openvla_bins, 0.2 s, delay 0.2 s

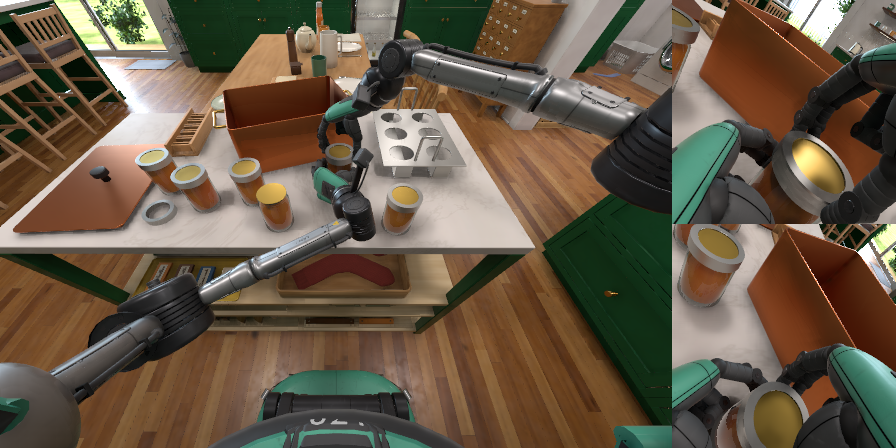R 10 -174 536, 1 62 79, -85 -40 33, 62, tips 15 8 124, 24 86 126, 6 85 125, -10 40 59, -21 40 54. L 10 -144 573, 33 -49 81, 94 27 -22, 54, tips 15 -13 124, 24 -81 126, 6 -83 126, -10 -43 56, -22 -42 51. Base. Head 0 43. Camera 416, 0 -61 -79

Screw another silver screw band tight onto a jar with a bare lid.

128 129 128 127 170 183 126 128 128 128 127 129 127 128 128 128 128 129 127 128 128 128 128 128 128 128 128 128 105 128 128 128 128 128 128 128 128 128 128 128 128 128 128 128 128 128 128 128 128
